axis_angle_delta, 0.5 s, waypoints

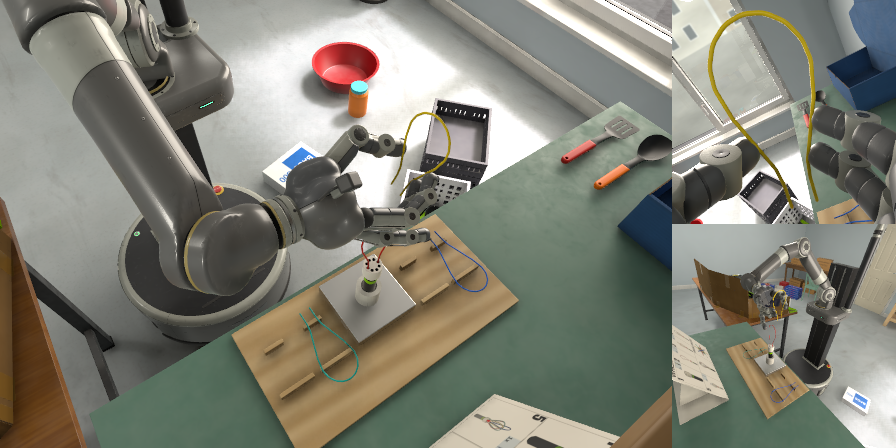R 679 156 382, 7 99 -14, 86 -13 -50, 36, tips 0 -31 175, 30 28 178, 0 29 178, -30 95 176. Base. Camera 930 -173 841, -43 36 -83, 62 78 2

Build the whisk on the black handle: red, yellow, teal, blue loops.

position: 0.1 -3.6 -3.1; rotation: 0.47 -0.88 -0.08 13.1; gripper: 2.1; thumb: 0.0 0.7 -0.2; index: 0.0 -0.5 -0.2; middle: 0.0 -0.5 -0.2; ring: 0.0 0.1 0.0
base: 0.0 0.0 0.0
